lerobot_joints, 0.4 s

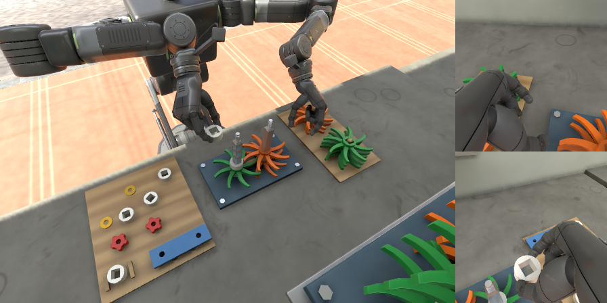R joints 127 32 -98 110 -113 89 -45, 561 -90 219, 36 34 -87, 68 -74 -1, 21, tips 15 23 124, 14 71 125, 7 45 63, -10 43 56, -22 42 51. L joints 106 55 -94 114 52 -65 111, 588 190 114, 27 -44 -86, -85 -52 0, 33, tips 15 -14 124, 15 -80 125, 6 -44 74, -10 -40 64, -22 -40 59. Torso joints 175. Base. Camera 905 -222 626, -54 26 -80, 46 89 -1
{"right_j1.pos": 126.6, "right_j2.pos": 31.7, "right_j3.pos": -97.9, "right_j4.pos": 110.2, "right_j5.pos": -112.6, "right_j6.pos": 89.2, "right_j7.pos": -44.6, "right_grip.pos": 21, "right_thumb_x.pos": 15.2, "right_thumb_y.pos": 22.6, "right_thumb_z.pos": 124.1, "right_index_x.pos": 14.4, "right_index_y.pos": 71.3, "right_index_z.pos": 125.1, "right_middle_x.pos": 6.7, "right_middle_y.pos": 44.9, "right_middle_z.pos": 62.8, "right_ring_x.pos": -10.4, "right_ring_y.pos": 43.1, "right_ring_z.pos": 55.5, "right_little_x.pos": -21.9, "right_little_y.pos": 41.8, "right_little_z.pos": 50.8, "left_j1.pos": 106.4, "left_j2.pos": 54.8, "left_j3.pos": -94.5, "left_j4.pos": 113.6, "left_j5.pos": 52.1, "left_j6.pos": -65.4, "left_j7.pos": 110.5, "left_grip.pos": 34, "left_thumb_x.pos": 15.2, "left_thumb_y.pos": -13.7, "left_thumb_z.pos": 124.2, "left_index_x.pos": 15.2, "left_index_y.pos": -79.6, "left_index_z.pos": 124.9, "left_middle_x.pos": 6.5, "left_middle_y.pos": -43.8, "left_middle_z.pos": 73.7, "left_ring_x.pos": -10.0, "left_ring_y.pos": -39.9, "left_ring_z.pos": 64.2, "left_little_x.pos": -21.9, "left_little_y.pos": -39.7, "left_little_z.pos": 59.0, "t1.pos": 174.9, "forward.pos": 0.0, "left.pos": 0.0, "turn_left.pos": 0.0}

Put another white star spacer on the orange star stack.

{"right_j1.pos": 126.3, "right_j2.pos": 17.4, "right_j3.pos": -96.5, "right_j4.pos": 100.0, "right_j5.pos": -111.3, "right_j6.pos": 92.0, "right_j7.pos": -40.7, "right_grip.pos": 6, "right_thumb_x.pos": 17.1, "right_thumb_y.pos": 42.1, "right_thumb_z.pos": 119.1, "right_index_x.pos": 17.3, "right_index_y.pos": 51.4, "right_index_z.pos": 120.0, "right_middle_x.pos": 6.7, "right_middle_y.pos": 45.0, "right_middle_z.pos": 62.7, "right_ring_x.pos": -10.6, "right_ring_y.pos": 43.5, "right_ring_z.pos": 55.3, "right_little_x.pos": -21.4, "right_little_y.pos": 41.4, "right_little_z.pos": 50.9, "left_j1.pos": 105.6, "left_j2.pos": 52.8, "left_j3.pos": -94.1, "left_j4.pos": 107.8, "left_j5.pos": 48.6, "left_j6.pos": -74.7, "left_j7.pos": 119.8, "left_grip.pos": 35, "left_thumb_x.pos": 15.3, "left_thumb_y.pos": -13.7, "left_thumb_z.pos": 124.3, "left_index_x.pos": 15.2, "left_index_y.pos": -79.8, "left_index_z.pos": 124.9, "left_middle_x.pos": 6.5, "left_middle_y.pos": -43.8, "left_middle_z.pos": 73.9, "left_ring_x.pos": -10.0, "left_ring_y.pos": -39.9, "left_ring_z.pos": 66.2, "left_little_x.pos": -20.9, "left_little_y.pos": -38.8, "left_little_z.pos": 60.0, "t1.pos": 175.8, "forward.pos": 0.0, "left.pos": 0.0, "turn_left.pos": 0.0}
